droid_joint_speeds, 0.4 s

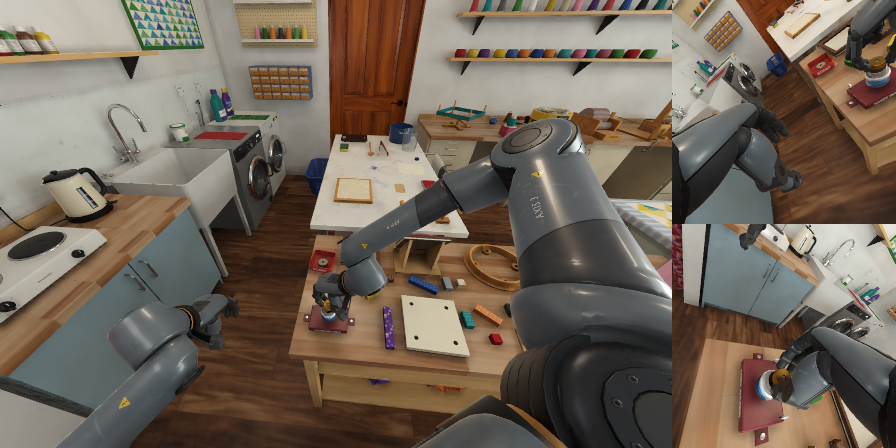R joints 98 66 -125 116 -143 23 -102, 473 -149 95, 0 0 -100, 87 50 0, 22, tips 17 27 123, 25 65 124, 6 66 124, -13 40 64. L joints 14 48 -40 133 23 -74 41, 474 112 157, 0 -1 -100, -93 36 0, 58, tips 17 -10 124, 27 -84 125, 6 -84 124, -13 -40 66. Torso joints 724. Base. Camera 129 -33 690, 72 -30 -63, -38 -92 0

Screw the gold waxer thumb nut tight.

[-0.51, -0.27, 0.72, 0.06, 0.18, 1.77, 1.46, 0.92, 0.001, 0.005, -0.001, 0.000, -0.004, -0.002, 0.000, -0.005, 0.000, 0.000, 0.000, -0.010, 0.00, 0.00, -0.01, -0.01, -0.01, 0.01, 0.00, 0.39, 0.000, 0.000, 0.000, 0.000, 0.000, 0.000, 0.000, 0.000, 0.000, 0.000, 0.000, 0.000, 0.003, 0.000, 0.000, 0.000]
